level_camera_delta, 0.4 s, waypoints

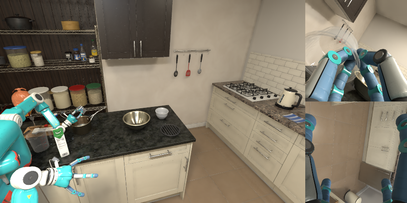R -285 593 468, 58 61 54, 81 -45 -36, 126, tips 0 -73 123, 72 0 123, 0 72 123, -72 0 123. L -596 669 1163, 55 -44 70, -15 -89 -44, 2, tips 0 7 123, 7 0 123, 0 -8 123, -7 0 123. Base. Camera 886, 1 44 90, 100 -1 0

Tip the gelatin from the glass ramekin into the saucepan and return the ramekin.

R500500500 L505500503494503508498t498471476i468503472m496534469r537503459 B500500500
